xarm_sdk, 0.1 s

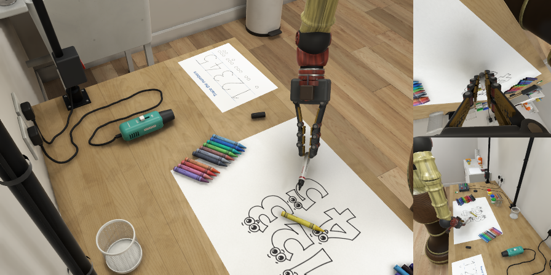R 438 19 57, -15 62 -77, -97 6 24, 15. Camera 455 704 835, 24 -62 -74, -95 -31 -4
arm.set_servo_cartesian([437.6, 19.3, 56.8, 162.7, 36.2, -104.1])
arm.set_gripper_position(94)

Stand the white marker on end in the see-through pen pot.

arm.set_servo_cartesian([437.7, 19.9, 61.6, 162.4, 36.4, -104.1])
arm.set_gripper_position(58)
